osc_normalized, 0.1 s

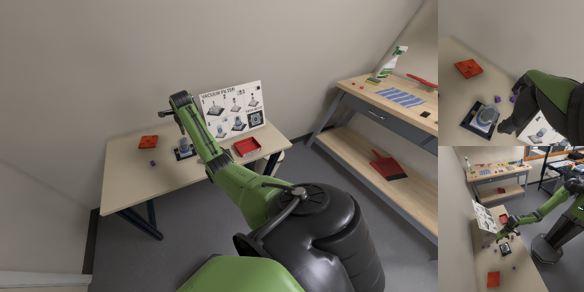R 684 -253 1050, 0 0 -100, 96 -27 0, 55, tips 15 -1 124, 15 94 126, 6 43 74, -10 40 66. Head -38 48. Camera 112 -49 1544, 53 -41 -74, -62 -79 0

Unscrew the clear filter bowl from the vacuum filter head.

[0.007, -0.011, -0.075, 0.003, 0.004, -0.006, -0.13, 0.000, 0.000, 0.000, 0.000, 0.000, 0.000, 0.000, 0.000, 0.000, 0.000, 0.000, 0.000, 0.000, 0.000]
